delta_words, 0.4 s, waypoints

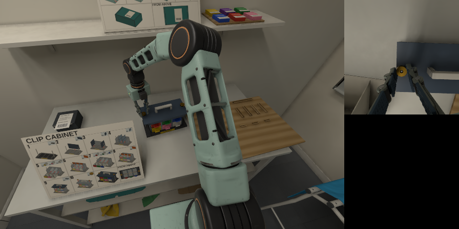R -159 590 565, 0 100 0, 81 0 59, 25. Base. Head -12 47. Camera 740, 0 73 68, 100 0 0

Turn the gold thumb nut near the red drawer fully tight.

R up 1 away 1 cw 11 close 25 B500500500
